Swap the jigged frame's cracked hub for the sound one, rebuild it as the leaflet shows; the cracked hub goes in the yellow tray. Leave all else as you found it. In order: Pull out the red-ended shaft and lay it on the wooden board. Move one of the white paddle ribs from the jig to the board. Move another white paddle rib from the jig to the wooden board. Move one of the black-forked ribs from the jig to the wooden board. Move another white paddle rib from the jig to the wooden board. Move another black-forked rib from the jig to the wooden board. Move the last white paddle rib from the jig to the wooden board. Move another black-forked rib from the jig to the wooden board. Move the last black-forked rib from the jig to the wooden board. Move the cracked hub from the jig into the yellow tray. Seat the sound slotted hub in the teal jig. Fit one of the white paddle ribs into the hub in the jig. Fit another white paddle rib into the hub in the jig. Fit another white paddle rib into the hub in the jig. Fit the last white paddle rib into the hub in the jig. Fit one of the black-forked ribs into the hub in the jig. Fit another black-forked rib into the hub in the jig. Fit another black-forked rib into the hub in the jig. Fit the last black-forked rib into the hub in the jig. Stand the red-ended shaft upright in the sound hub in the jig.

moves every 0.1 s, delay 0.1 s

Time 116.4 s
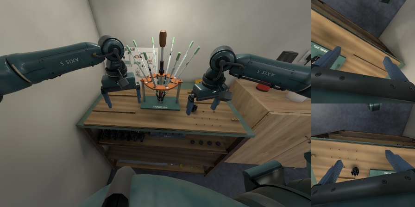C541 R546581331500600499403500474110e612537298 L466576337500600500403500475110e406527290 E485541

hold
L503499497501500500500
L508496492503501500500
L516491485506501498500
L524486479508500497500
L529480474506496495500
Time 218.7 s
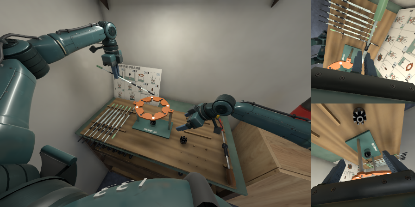C540 R530606338452582532444501417096e610556268 L441571385500600500510500599008e402526317 E519540

L486521465500468490500
L494523466501468492500
L500529468502468492500
L505537472503468493500
L510543476503469493500
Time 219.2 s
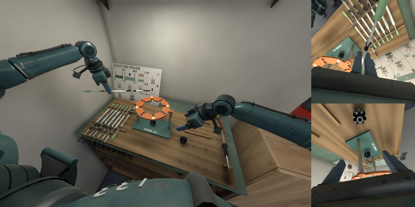C540 R530606338452582532444501417096e610556268 L436587366516598511447499585008e382536300 E519540

L514549481504471493500
L514552488505473494500
L515553494505476495500e502506503
L516552498504478496500e508505513
L516548500504481497500e512505519
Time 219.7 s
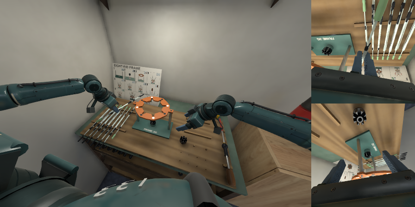C540 R530606338452582532444501417096e610556268 L444616360516595528413500550008e380542298 E519540

L514542502504485498500
L510537504503489499500
L507537503502491499500
L504533502
L501527501501498500500
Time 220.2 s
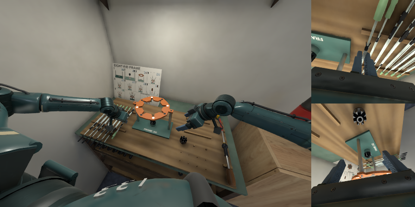C540 R530606338453582532444501417096e610556268 L449635361512593535405500532008e388546307 E519540

L500520500
L500513500
L500506500
L499502500
hold
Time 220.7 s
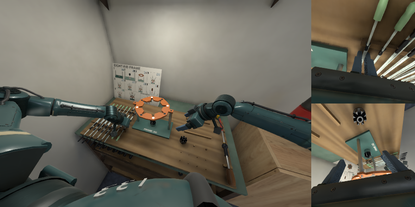C540 R530606338452582532444501417096e610556268 L450643361512593536405500532008e390549309 E519540

hold
R495501498500501500462 L499501500499500500514
R487503496501502501500 L500500500
R476506493501503502500
R466509490502505503500
R456511487503507504500
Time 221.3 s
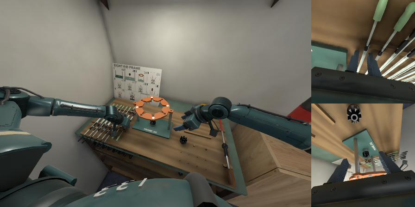C540 R523607336452581535441500419069e607558270 L449643361512593535405500532022e390549309 E519540

R449513485504509505500 L499499500
R448516489506512506500 L499495498
R453518496508516508500 L499489496
R471519513512520511500 L498481493500502500500
R491520529516524512500 L498474489500505500500
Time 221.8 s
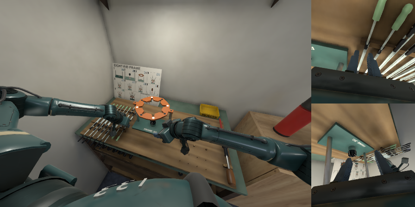C540 R496617333454567558421500438058e592578273 L449638359512593535405500533022e387547306 E519540

R504520536516522510500 L499469488500513500500
R508519537514518508500e478535482 L501468488500522500540
R505518536510512505500e479520493 L502470488501527500540
R500517532505506502500 L503470487502530499540
R497513524502503500500 L503469486504531496540
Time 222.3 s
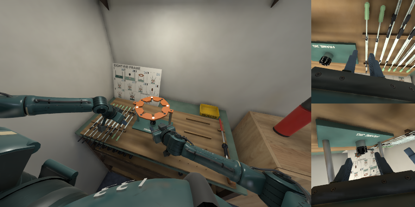C540 R497626350466548581408499462058e579594267 L449623353523593529422500562038e378543295 E519540

R498508516 L504468486506530493540
R500504508 L504471489507525491540
L505474493507520490536
L504482495505514491500
L502490497503508494500
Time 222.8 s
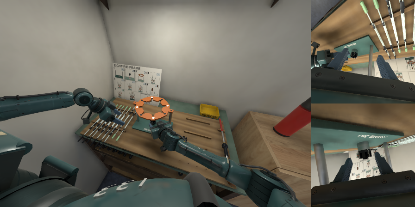C540 R496629356468547582407500463058e576595269 L451607347550584522460500592087e372543282 E519540

L501496499502504497500
hold
L500500500
hold
R499500501
R496501504
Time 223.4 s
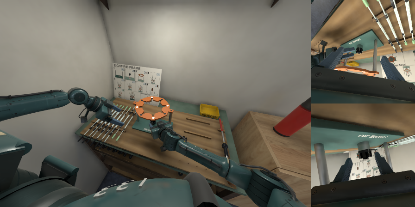C540 R496629356468547582407500464058e576595269 L452605346553582521463500593096e372543281 E519540

R493503509
R491506514
R491508517
R494507514
R497505509500500500460
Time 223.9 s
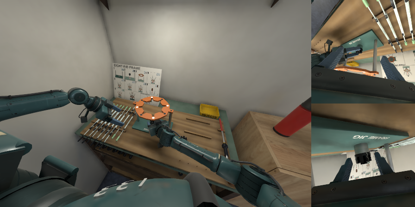C540 R492632363468547582407500464058e568594272 L452605346553582521463500593096e372543281 E519540

R498503504500500500460
R499501502500500500460
R500501501500500500460
R500500500500500500460
hold
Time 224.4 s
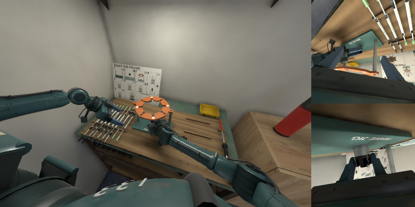C540 R491633364468547582407500464039e567594272 L452605346553582521463500593096e372543281 E519540

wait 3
R500497500
R500493500
R500489500
R500487500
R500488500
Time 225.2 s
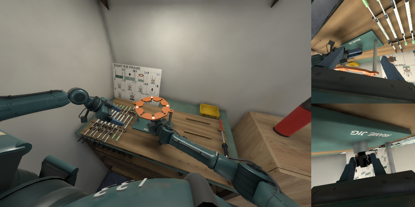C540 R491629364468547582407500464039e568593273 L452605346553582521463500593096e372543281 E519540

R500491500
R500495500
hold
hold
hold
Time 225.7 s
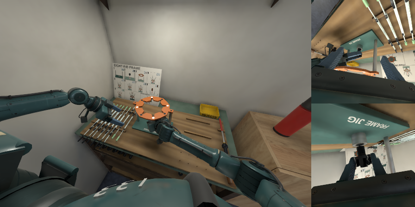C540 R491626364468547582407500464039e569592274 L452605346553582521463500593096e372543281 E519540

R502501495e506499499
R505501488
R508500480
R511499473
R514497467
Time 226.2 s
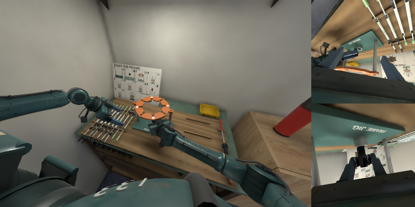C540 R495626354468547582407500464039e576594270 L452605346553582521463500593096e372543281 E519540

R518495464500501500500
R525490467500503500500e529503479
R532485472499506500500e530499480
R540480477499509500500e530495481
R546476480499511500500e531492481
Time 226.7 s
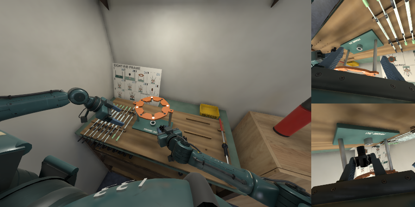C540 R510619339475548584404500471039e591595258 L452605346553582521463500593096e372543281 E519540

R551475487499512500500e530489483
R553476495498512499500
R555478503498512499500
R555481510498511500500
R555484518499511500500e521480493
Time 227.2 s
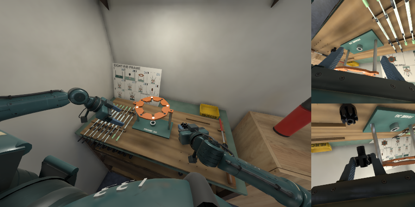C540 R539607337493551586400500492039e606587250 L452605346553582521463500593096e372543281 E519540

R554487523499510500500e518480496
R551489527498510500500e513482500
R550491530498509500500e509484503
R547493534498508500500e505486507
R545495537499508500500e501489511
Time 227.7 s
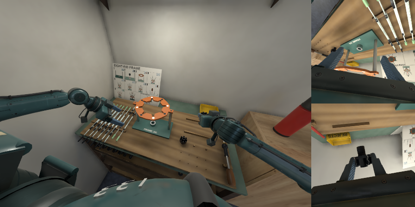C540 R567602353508554584400500510039e613578251 L452606346553582521463500593096e372543281 E519540

R541496539499507500500e497490516
R539497542499506500500e493490520
R535499545499506500500e488491524
R533501546499506500500e484491528
R531502547499505500500e479490531
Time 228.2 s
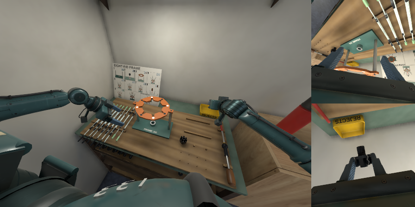C540 R587602376518556581402500522039e608572262 L452605346553582521463500593096e372543281 E519540

R529502548499504500500e474488533
R525501543499503500500e472486533
R521502536500503500500
R515501525500503500500
R508500515
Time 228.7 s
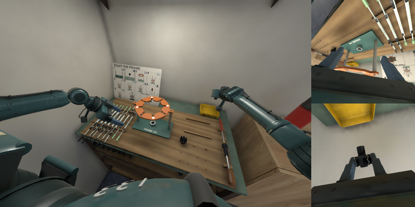C540 R600603397523557579404499528039e594566279 L452606346553582521463500593096e372543281 E519540

R503500507
hold
hold
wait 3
R499501500
hold
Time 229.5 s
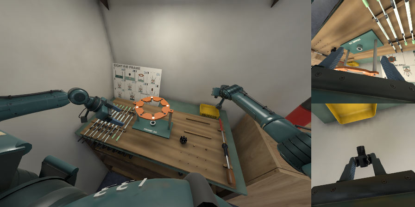C540 R601603399523557579404500528039e591565280 L452605346553582521463500593096e372543281 E519540

hold
hold
R499502500 L500502500
R499507500e500506500 L500507500e500508501
R500514500e501514500 L500514500e500517500
R501521500e500520500 L500521501e500521500
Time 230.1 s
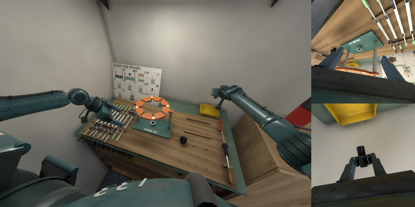C540 R601604399523557579404500528039e591566281 L452606347553582521463500593096e372544281 E519540

R500525500e498522500 L500526500e501520502
R500522500e499520500 L500522500e501518502
R500519500e500519500 L500519500e500518500
R500518500e500519500 L500518499e500519500
R500519500e500519500 L500518500e500519500
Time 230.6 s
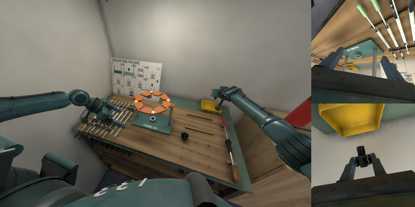C540 R601605398523557579404500528039e591567280 L452607347553582521463500593096e372544282 E519540

R500518501e500518500 L500519500e500519500
R500518500e500519500 L500519500e500520500
R499519500e500520500 L500519500e500520501
R500520500e500520500 L500518501e500520501
R500516500e502518500 L500517499e500521500
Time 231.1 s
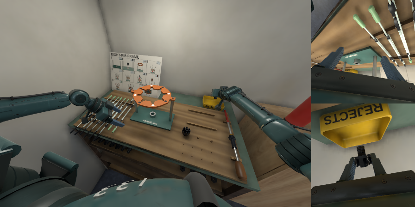C540 R601605399523557579404500528039e591565281 L452607347553582521463500593096e372543282 E519540

R500509500e502513500 L500509500e500516499
hold
L500500500
hold
hold
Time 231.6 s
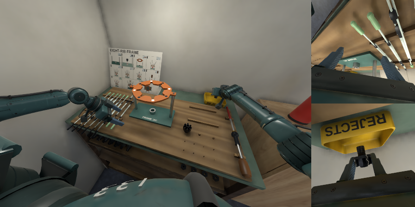C540 R601603399523557579404500528038e591565280 L452605347553582521463500593096e372543281 E519540

hold
R500506500
R500512499
R500514499
R500513500
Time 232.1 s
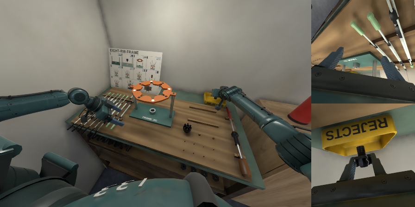C540 R601607398523557579404500528038e590566280 L452605347553582521463500593096e372543281 E519540

R500511500500500499500
R501510500
hold
hold
R499500500
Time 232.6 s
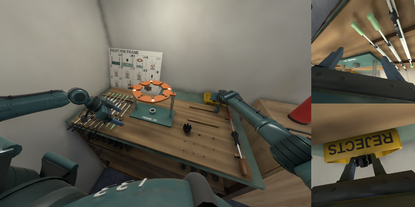C540 R601611398523557579404500528038e589568281 L452605347553582521463500593096e372543281 E519540

hold
hold
R500501500
R500502500
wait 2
R500502500
R500503500
hold
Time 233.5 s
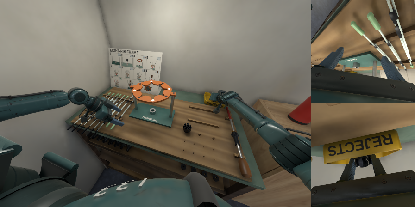C540 R601612399524557579404500528038e588568281 L452605347553582521463500593096e372543281 E519540

hold
R500502500500500500520
R500501500
hold
hold
hold
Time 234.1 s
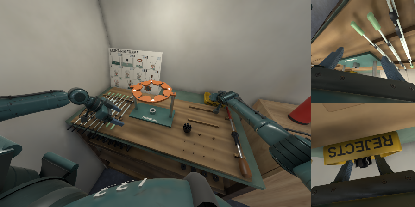C540 R601612398524557579404500528058e588568281 L452605347553582521463500593096e372543281 E519540

hold
hold
hold
R500499500
hold
hold
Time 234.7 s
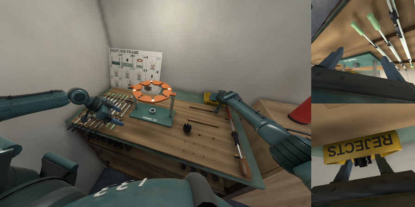C540 R601611398524557579404500528058e588568281 L452605347553582521463500593096e372543281 E519540

hold
R500498500 L500498500
R500492500e501492500 L500493500e500493500
R500485500e501483500 L500485500e500484501
R500478500e501479500 L500478500e500480500
R501476499e502479499 L500476499e500481499
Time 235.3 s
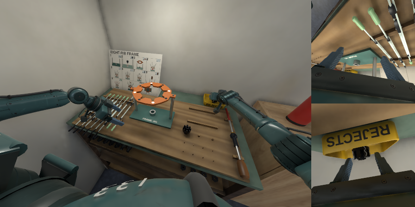C540 R601610398524557579404500528058e589567281 L452605347553582521463500593096e372543281 E519540

R500476499e501479499 L500476500e500479500
R500477500e501478500 L500476500e500477501
R500481500e500480500 L500481500e500480501
R501482500e499481500 L500483500e500482501
R500481500e499480500 L500479501500500500500e500479501
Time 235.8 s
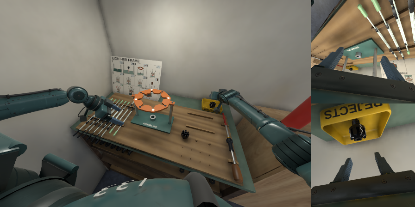C540 R601610398524557579404500528058e589567280 L452604347553582521463500593096e372543281 E519540

R500480500e499479500 L500481499e500479501
R500485500e498480501 L500486499e501479501
R500492500e498488501 L500491501e500486501
hold
hold
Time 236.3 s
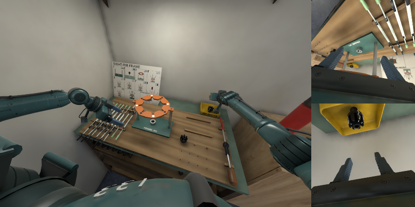C540 R601612398524557579404500528058e589568281 L452606346553582521463500593096e372543281 E519540

hold
R500499500
hold
R497500497
R492501493
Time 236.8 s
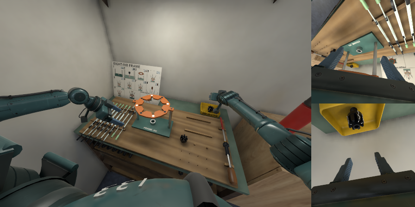C540 R600611397524557579404500528058e589568280 L452605346553582521463500593096e372543281 E519540

R483503485501499499500
R473505477501498499500
R466507470501498500500
R460507465502498500500
R458507460503499500500e513520475
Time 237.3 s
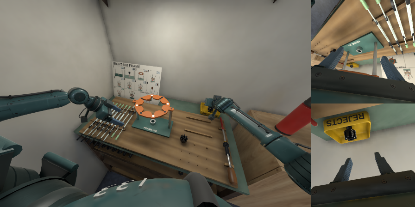C540 R585614384522555581403501526058e598578269 L452605346553582521463500593096e372543281 E519540

R459507458503500500500
R461506457503500499500
R462505456503501499500
R464505456503502499500e498519482
R464506455503503499500e495518485
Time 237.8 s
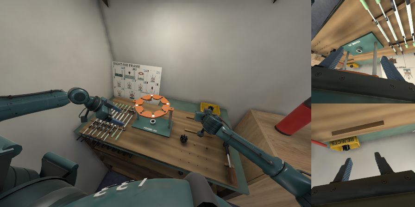C540 R564616361524549584404500527058e600588257 L452605347553582521463500593096e372543281 E519540

R464507455503504499500e490519486
R464507455502504499500e486520488
R463508455501504499500e482521489
R463509455500504500500e478522491
R463510456500505500500e475522492
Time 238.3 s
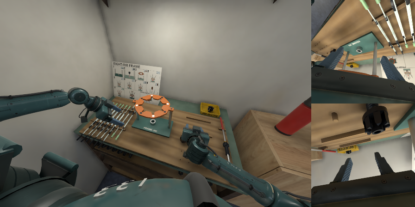C540 R545620336530546583406500534058e592599250 L452606346553582521463500593096e372543281 E519540

R464511458500505500500e472521492
R472513470500505500500e475516494
R483516486500504500500
R493515500
R501511508
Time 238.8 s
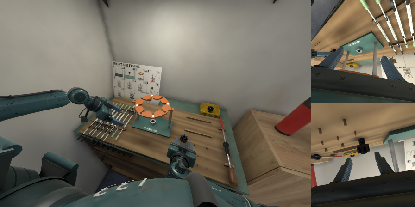C540 R533627324536546581409500541058e582607247 L452605346553582521463500593096e372543281 E519540

R503505508
hold
hold
R502503505499500500500
R505506510
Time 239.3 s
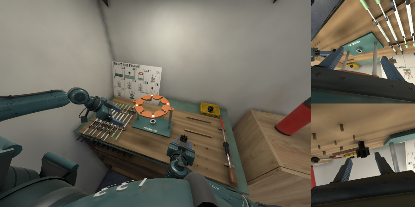C540 R534628326536547581409500541058e582606248 L452605347553582521463500593096e372543281 E519540

R507509515
R508510518
R506508515
R504505509500500500460
R502503504500500500460
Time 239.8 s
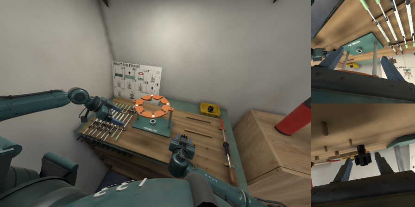C540 R537633334536547580409500541053e582605250 L452605346553582521463500593096e372543281 E519540

R501501502500500500460
R500500501500500500460e502498503
R500500500500500500490
R501500500500500500490
R500500500500500500490
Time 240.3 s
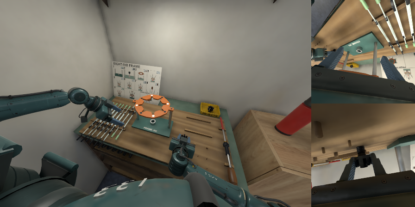C540 R538633334536547580409500541039e582605251 L452605347553582521463500593096e372543281 E519540

hold
R500499500
R500495500
R499489500
R495483499500498500500
R489479499500494500500
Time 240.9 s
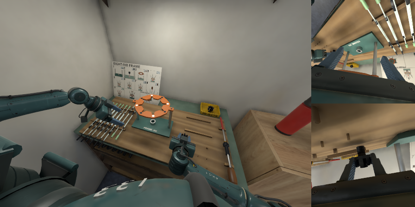C540 R537629334535547581408500540039e582604251 L452605346553582521463500593096e372543281 E519540

R479481498500488500500
R467485498500482500500e505493507
R456491501499476500500e505491511
R450494505499471500500e505489513
R449498513500470500500e504487516
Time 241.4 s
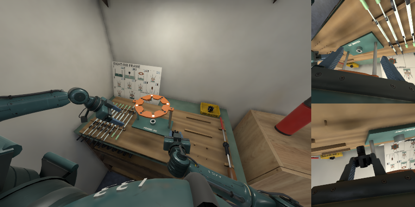C540 R515621335499547588400501498039e585601256 L452605347553582521463500593096e372543281 E519540

R453502520500471501500e502484520
R462503523500476501500e499484521
R471503523499482500500e496486520
R479502524499489500500e491489519
R485501525500495500500e488491517
